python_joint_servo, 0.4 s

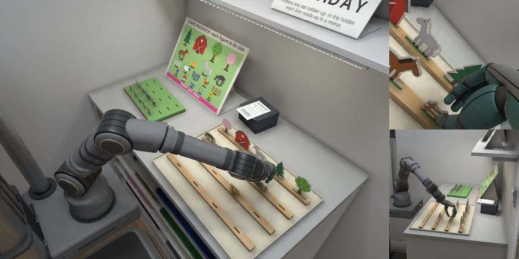R joints 53 33 13 83 35 38 -66, 515 -312 52, 9 0 -100, 100 -2 9, 15, tips 13 26 105, 17 53 105, 3 53 106. Torso joints 455. Base. Camera 37 -617 769, 43 59 -68, 80 -59 -1
arm.servo_j([0.931, 0.570, 0.224, 1.443, 0.605, 0.669, -1.151])
arm.gripper.move(0.015)
arm.move_thumb(0.013, 0.026, 0.105)
arm.move_index(0.017, 0.053, 0.105)
arm.move_middle(0.003, 0.053, 0.106)
torso.move(0.455)
base.move(0.000, 0.000, 0.000)

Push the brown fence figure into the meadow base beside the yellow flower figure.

arm.servo_j([0.943, 0.591, 0.239, 1.467, 0.622, 0.630, -1.188])
arm.move_middle(0.003, 0.054, 0.106)
